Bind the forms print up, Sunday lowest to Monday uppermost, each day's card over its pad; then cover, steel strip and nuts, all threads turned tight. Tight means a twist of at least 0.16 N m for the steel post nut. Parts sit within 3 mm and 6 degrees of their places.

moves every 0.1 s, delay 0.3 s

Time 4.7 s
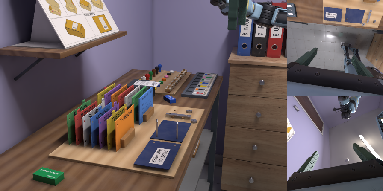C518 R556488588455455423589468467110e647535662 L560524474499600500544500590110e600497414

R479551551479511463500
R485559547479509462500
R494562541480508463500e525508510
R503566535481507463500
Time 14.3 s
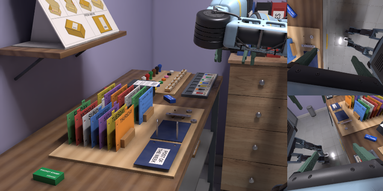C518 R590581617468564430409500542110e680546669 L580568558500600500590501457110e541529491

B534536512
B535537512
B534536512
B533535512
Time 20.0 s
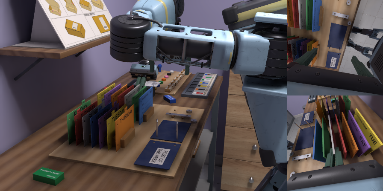C518 R493599582476565428405500532004e582559637 L519568524500600500595500467110e490529455

hold
hold
hold
hold
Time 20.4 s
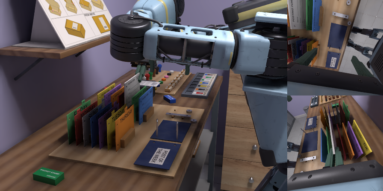C518 R493592582476565428405500532004e582555638 L519568524500600500595500467110e490529455

R502493508 L502500498e500496498
R505486517 L503501496500499500500e501491496
R509477527 L503501495500498500500e501490494
R511471534 L503500496e501492495
R512469535500500499500 L502500497500499500500e500496497
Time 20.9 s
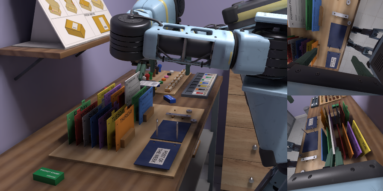C518 R494589586476565428405500532004e583554639 L520568523500600500595500468110e490527454

R513472531499499497500
R514482517497500492500 L500501500
R515491503496500488500
R517500493495499484500
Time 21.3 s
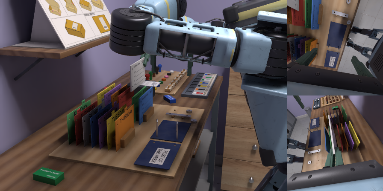C518 R500576600477565427405502532004e589548642 L521568522500600500595500470110e490525453

R517503489495500482500
R517503488495500482500
R517502488494500483500
R518502488494500483500e498500499
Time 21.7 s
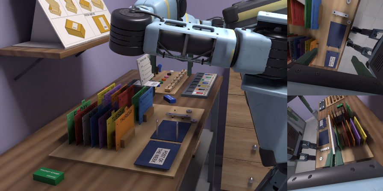C518 R507575599492563423409526531004e588547641 L521568522500600500595500470110e490525453

R518502489494499482500e498500499
R517501489494499483500
R516502488494500482500
R516500488495500482500
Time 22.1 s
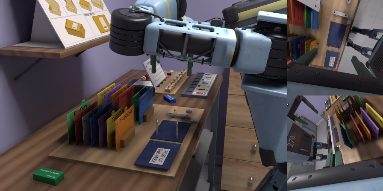C518 R515575594508556417419552527004e587548641 L521568522500600500595500470110e490525453

R516501488495500483500
R513501483494500483500
R509501478494500482500
R505500471494499482500e488506494
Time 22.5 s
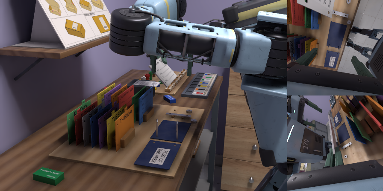C518 R522576588521544413436573522004e587550641 L521568522500600500595500470110e490525453

R502500467494499483500e486506493
R500500465494500483500
R500500465495500483500
R500500465495500483500e488522487
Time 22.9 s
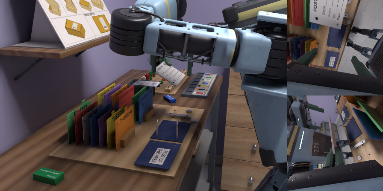C518 R524576576532529410458590514004e582553638 L521568522500600500595500470110e490525453

R500500465494500483500e490530485
R499500467494500483500e492531484
R499500470495500485500e493529484
R499499479496500490500e497521488
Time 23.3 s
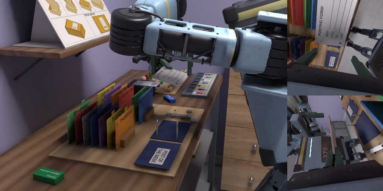C518 R524576560537512408483598506004e576562633 L521568522500600500595500470110e490525453

R500500488498500494500e499512493
Re500505497
R500500499
hold
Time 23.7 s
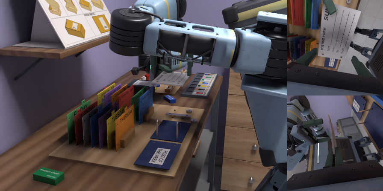C518 R523576550538500408499600500004e574572628 L521568522500600500595500470110e490525453

hold
hold
L499505501
L498510503500499500500
L498513503500498500500
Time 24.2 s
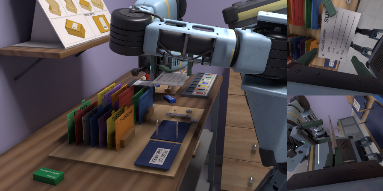C518 R523576550538500408500600500004e574572627 L521568522500600500595500470110e490525453

L498514502
L499513501
L500511500
L500506500
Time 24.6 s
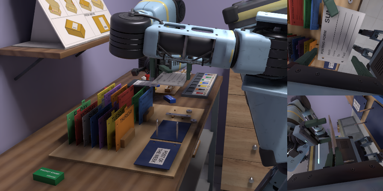C518 R523576550538500408500600500004e574572627 L520574523500600500596500471110e490528453

hold
hold
L500500500500500500484
hold
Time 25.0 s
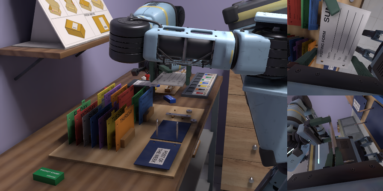C518 R523576550538500408500600500004e574572627 L520577523500600500596500471110e490530453

hold
hold
R500500500500501499518
hold
R500500500500500500500
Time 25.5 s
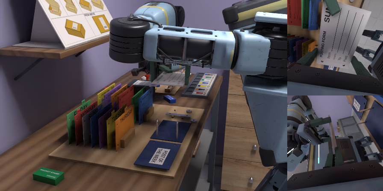C518 R523576550539500408500600500004e574572627 L520577523500600500596500471104e490530453

hold
R498500505
R494500513e500505497
R492500522500500501500e500504497 L500503500
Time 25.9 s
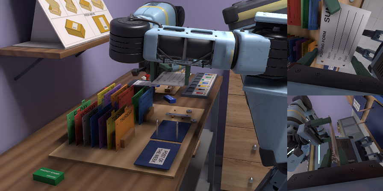C518 R523576550538500408500600500022e574572627 L520577523500600500596500471104e490530453

R494501529502499502500 L501509500
R505501528505497505500 L501522499
R521501520508495509500 L502537499500501500500
R532501514510493512500 L503545499
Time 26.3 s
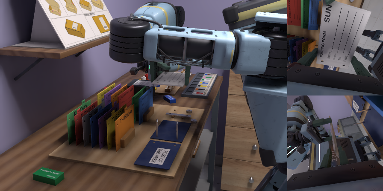C518 R521576559539502408499600501022e574572627 L520579523500600500596500471104e490531453

R536501513511493512500 L503546499500501500500
R532501511510494511500 L502538499e501519499
R525501509508495509500 L501526500501501500500e500511499
R516500506505496506500 L500514500
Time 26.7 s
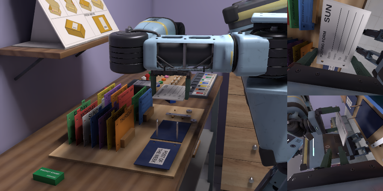C518 R531577566544518412485598513022e583567634 L520594523500600500596500470104e490542453

R507500502 L500506500
hold
hold
hold
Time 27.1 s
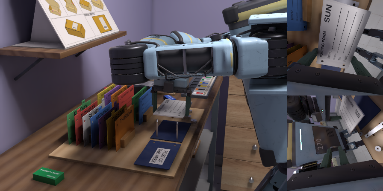C518 R541577569547533418472594522022e588564637 L521605523500600500595500469104e490545453

hold
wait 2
L498500494
L496501488
L497504489
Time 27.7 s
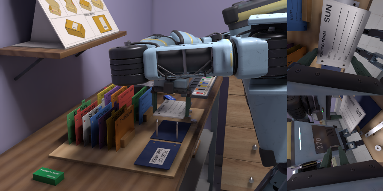C518 R541577569547532418473594521022e588564637 L521605523500600500595500469104e490545453

L498506494
L499507498
L500507500
L500505500
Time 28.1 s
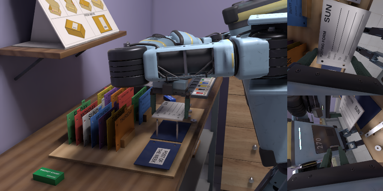C518 R541577569547532418473594521022e588564637 L519606519500600500595500469104e490546448

L500503500
hold
hold
hold
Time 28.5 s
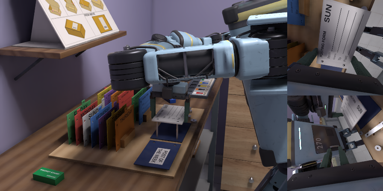C518 R541577569547532418473594521022e588564637 L519609519500600500595500469104e490547448

hold
R500500499502499501540 L500509500
R500500499503498503540 L500519500
R501500498505497506540 L500526500
R502499498507496508540 L500527500
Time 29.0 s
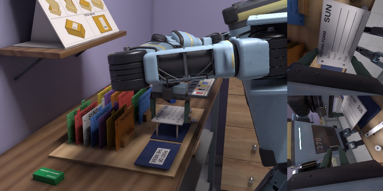C518 R541577569547534419472593522023e587564637 L519610519500600500595500469104e490548448

R502499498508495509540 L501521500
R503499498508495509540e495490501 L501512500500500500510
R503499498508495509529
R502500498508495509500
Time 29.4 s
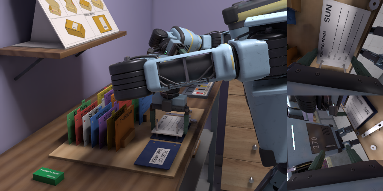C518 R541577568548546425461587529081e586562637 L519621519500600500595500469104e491555449

R502500498507495508500
R501499498507495508500 L499499500
R501498498508496509500 L499490500
R502499498508496509500 L500479500
